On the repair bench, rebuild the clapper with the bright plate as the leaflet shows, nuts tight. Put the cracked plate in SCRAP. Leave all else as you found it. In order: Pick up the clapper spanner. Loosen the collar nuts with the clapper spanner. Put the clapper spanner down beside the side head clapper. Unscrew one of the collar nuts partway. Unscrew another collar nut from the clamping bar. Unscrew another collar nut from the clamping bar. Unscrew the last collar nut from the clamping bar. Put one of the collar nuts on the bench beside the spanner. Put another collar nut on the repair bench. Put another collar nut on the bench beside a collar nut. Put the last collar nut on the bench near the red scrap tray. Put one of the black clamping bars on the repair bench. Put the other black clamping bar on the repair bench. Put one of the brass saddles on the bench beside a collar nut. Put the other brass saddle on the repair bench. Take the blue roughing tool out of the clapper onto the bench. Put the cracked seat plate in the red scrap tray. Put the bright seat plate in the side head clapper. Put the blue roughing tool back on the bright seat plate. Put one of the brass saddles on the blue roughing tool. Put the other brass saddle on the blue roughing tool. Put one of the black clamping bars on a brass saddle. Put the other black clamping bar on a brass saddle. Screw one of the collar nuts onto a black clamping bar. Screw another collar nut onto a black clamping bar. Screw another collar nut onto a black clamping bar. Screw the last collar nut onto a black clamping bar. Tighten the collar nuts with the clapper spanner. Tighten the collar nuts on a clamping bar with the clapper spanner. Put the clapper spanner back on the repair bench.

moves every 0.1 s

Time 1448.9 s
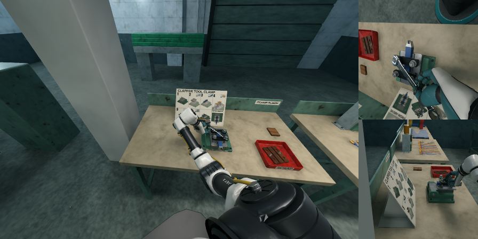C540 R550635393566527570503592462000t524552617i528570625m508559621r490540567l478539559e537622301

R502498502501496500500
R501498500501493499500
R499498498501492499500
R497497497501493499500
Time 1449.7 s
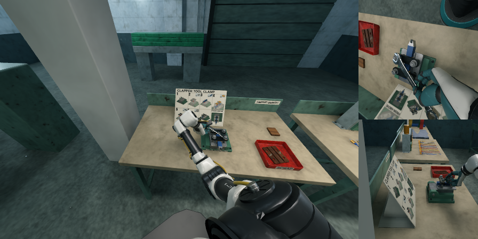C540 R546635390558526577508592463000t524551618i528570625m508559622r490540567l478539559e538625296

R485493503
R484489504
R485484504500499500500
R488479504500497500500
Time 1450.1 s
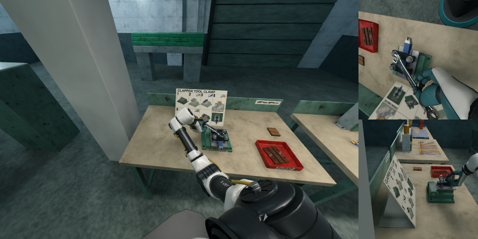C540 R541631392557526578508592463000t524551618i528570625m508558622r490540567l478539559e533624298

R490475506499495499500
R489479510498491498500
R487486513496487498500
R486493515496484498500
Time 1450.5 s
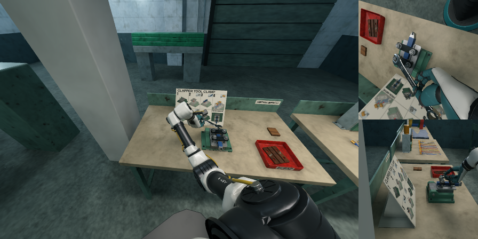C540 R536624397546528584515591461000t524551618i528570625m508558622r490540567l478539559e530621301

R487496516496483497500
R487497516496483497500
R487498516496483497500
R488501514496484498500
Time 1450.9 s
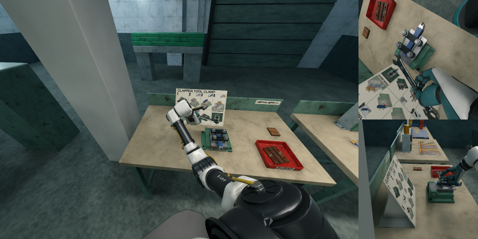C540 R531624404527532591528588461000t524551618i528570625m508558622r490540567l478539559e529619303

R490508512496486498500
R493518508498491499500
R496529504499495499500
R497536500499497499500
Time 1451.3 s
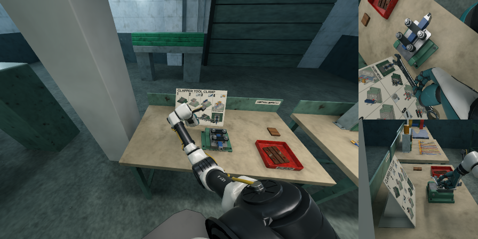C540 R528633408517534592533586462000t524551618i528570625m508558622r490540567l478539559e529619303

R498538500499497499500
R498537500
R499536500500498500500
R499529499500498500500
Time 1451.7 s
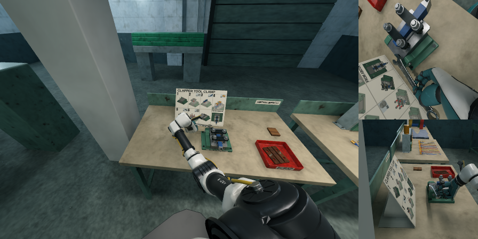C540 R527649409514535593535586462000t524551618i528570625m508558622r490540567l478539559e529622300

R499519499
R499508499
hold
hold
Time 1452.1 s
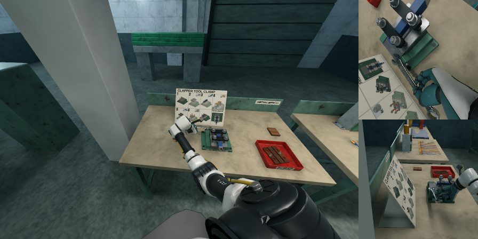C540 R527653409514535593535586462000t524551618i528570625m508558622r490540567l478539559e529622299

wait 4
R501497498
hold
hold
hold
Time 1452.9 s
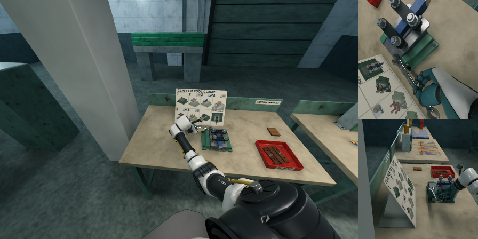C540 R527653409514535593535586462000t524551618i528570625m508558622r490540567l478539559e529622299

R500501499500501500500
R499506500501502500500
R498513500502504500500
R498519500502505500500
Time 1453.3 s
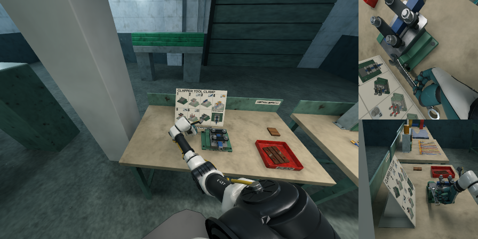C540 R527657409517534593534586462000t523551618i528569625m508560622r490540567l478539559e528622299

R499521499
R499522498
R500518498i499494498
R500514498500500500500i500496499m497484492
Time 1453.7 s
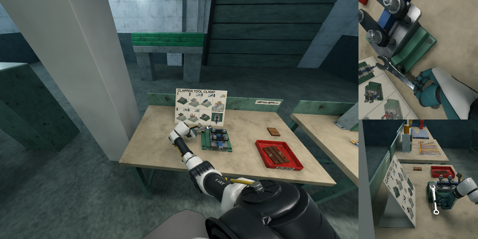C540 R527665409519533592533586462000t521551618i528566624m509564624r490540567l478539559e526621300

R500507499i500497499m497483491
R499504499t498514492
Rt499514492m499485492
R500500498500500501500
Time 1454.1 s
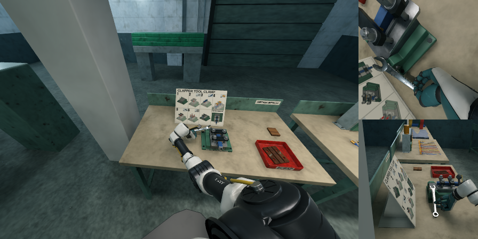C540 R527667410519533593534586462000t521551618i529566624m509564624r490540567l478539559e525621300

hold
hold
Rt499511494i499498499m498488494
Rt499504498i500499500m499496498
Rt500499500i500501500m500501500
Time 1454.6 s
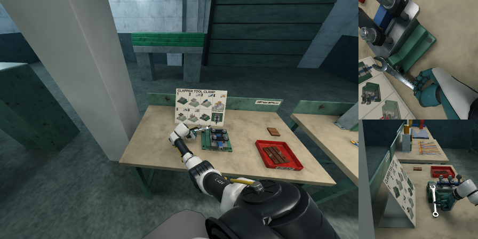C540 R527667410519533593533587462000t522550618i529566624m510565624r490540567l478539559e526621300

Rt500497500i501503500m500503500
Rt500496500i501505500m501505500
R500499499t496480504i498507500m499509500
Rt494473506i496503501m497504501
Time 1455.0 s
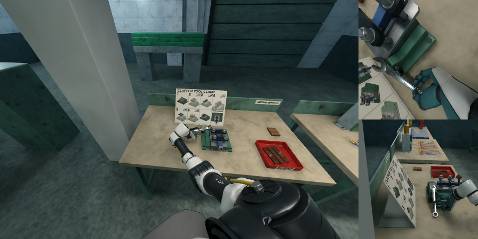C540 R527667409519533592533586462013t521543619i529571624m510570625r490540567l478539559e526621300

Rt494477505i496500501
Rt497490502i497499501
Rt499499500
Rm499500500
R499497496i499500500
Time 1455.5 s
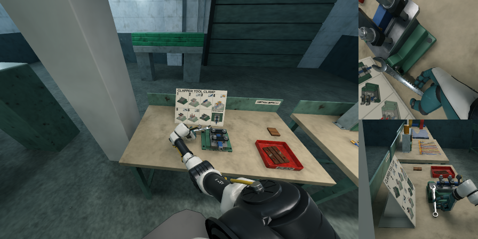C540 R527667409519533592533587462034t516522624i524572626m507572625r490540567l478539559e526621300

R499496492t499500500
R497494487
R496492483
R495490480
